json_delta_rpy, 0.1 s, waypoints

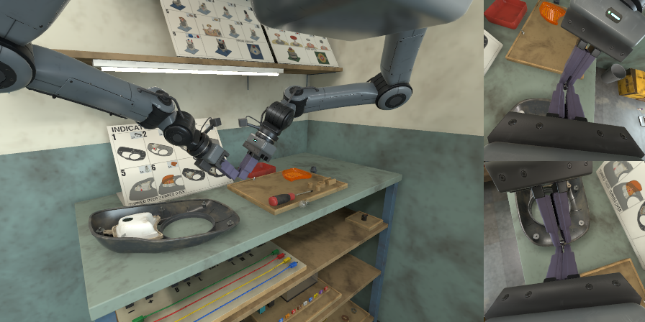R 367 -47 979, 20 54 -82, 98 -15 14, 4. L 369 -13 987, -1 -71 -71, -100 -5 6, 8. Base. Camera -224 364 1217, 79 -55 -26, -58 -82 -2

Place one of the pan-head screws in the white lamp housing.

{"right": {"position": {"x": -0.7, "y": 0.0, "z": 0.1}, "rotation": {"roll": -0.7, "pitch": 0.2, "yaw": -0.4}, "grip": 0.18}, "left": {"position": {"x": 0.0, "y": 0.4, "z": 0.2}, "rotation": {"roll": -0.3, "pitch": 0.3, "yaw": 0.0}, "grip": 0.08}, "base": {"forward": -0.1, "left": -0.1, "turn_left": 0.0}}
